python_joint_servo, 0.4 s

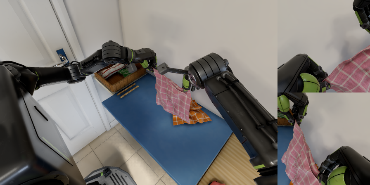R joints 90 43 -83 106 69 -59 35, 534 -93 290, 9 6 -99, 83 55 11, 0, tips 17 44 121, 21 57 125, 4 54 125, -12 51 121, -28 53 109. L joints 49 29 -44 120 18 -82 44, 545 92 284, 41 -7 -91, -89 18 -42, 0, tips 15 -41 125, 22 -52 126, 4 -48 126, -12 -47 122, -28 -49 109. Torso joints 477. Base. Camera 162 -265 669, 44 54 -72, 75 -66 -4
right.servo_j([1.577, 0.758, -1.450, 1.854, 1.201, -1.038, 0.607])
right.gripper.move(0.000)
right.move_thumb(0.017, 0.044, 0.121)
right.move_index(0.021, 0.057, 0.125)
right.move_middle(0.004, 0.054, 0.125)
right.move_ring(-0.012, 0.051, 0.121)
right.move_little(-0.028, 0.053, 0.109)
left.servo_j([0.857, 0.515, -0.763, 2.091, 0.310, -1.439, 0.765])
left.gripper.move(0.000)
left.move_thumb(0.015, -0.041, 0.125)
left.move_index(0.022, -0.052, 0.126)
left.move_middle(0.004, -0.048, 0.126)
left.move_ring(-0.012, -0.047, 0.122)
left.move_little(-0.028, -0.049, 0.109)
torso.move(0.477)
base.move(0.000, 0.000, 0.000)

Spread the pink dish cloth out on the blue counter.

right.servo_j([1.594, 0.570, -1.473, 1.684, 1.181, -1.015, 0.611])
right.move_thumb(0.017, 0.056, 0.116)
right.move_index(0.020, 0.046, 0.121)
right.move_middle(0.004, 0.051, 0.123)
right.move_little(-0.028, 0.054, 0.109)
left.servo_j([0.841, 0.626, -0.680, 2.040, 0.405, -1.345, 0.708])
left.move_thumb(0.018, -0.065, 0.115)
left.move_index(0.020, -0.037, 0.120)
left.move_middle(0.005, -0.040, 0.122)
left.move_ring(-0.012, -0.046, 0.122)
torso.move(0.478)
